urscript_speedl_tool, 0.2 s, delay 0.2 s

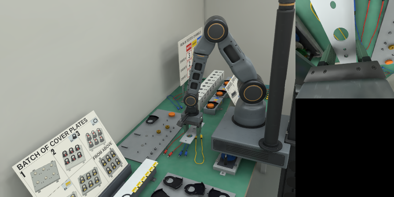R 148 768 1151, 0 100 -1, -86 1 51, 56. Base. Camera 878, -5 44 90, 99 11 0

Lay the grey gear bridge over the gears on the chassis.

speedl(in_tool([0.000, 0.000, 0.000, 0.00, 0.00, 0.00]), a=5)
rq_move(136)
set_base([-0.044, 0.000, 0.00])
